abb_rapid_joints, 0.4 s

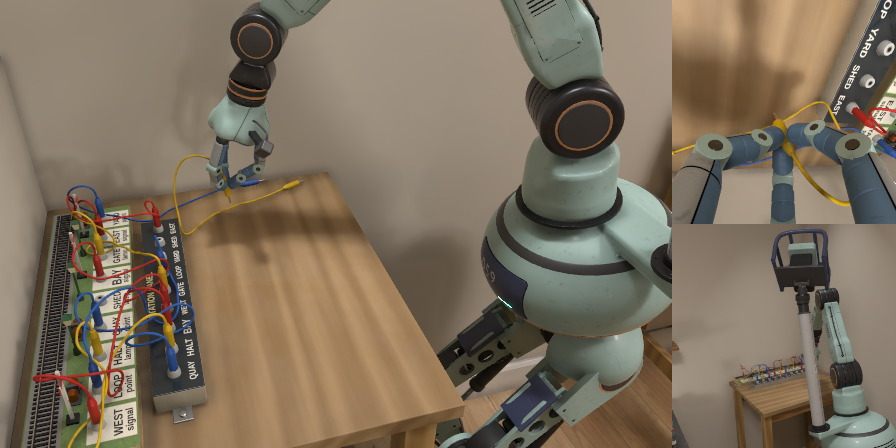R joints 19 15 110 5 29 -5, 469 -164 105, 26 -10 -96, 92 -27 28, 5, tips 0 -9 145, 11 5 145, -10 5 145. Torso joints 193. Base. Camera 557 744 612, -24 -80 -55, -96 29 0
MoveAbsJ [18.5,14.6,110.2,4.9,29.0,-5.0], vmax, fine, tool0;
g_MoveTo 5.0;
Set_thumb [0.0,-8.6,144.5];
Set_index [10.6,5.2,145.3];
Set_middle [-10.1,4.5,145.4];
Set_torso [193.4];
Set_base [0.0,0.0,0.0];

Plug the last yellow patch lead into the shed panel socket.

MoveAbsJ [11.9,20.2,100.6,-11.5,24.5,22.1], vmax, fine, tool0;
g_MoveTo 0.0;
Set_thumb [0.0,0.5,139.8];
Set_index [-9.2,-2.9,132.5];
Set_middle [9.8,-2.5,133.4];
Set_base [-0.1,0.0,0.0];
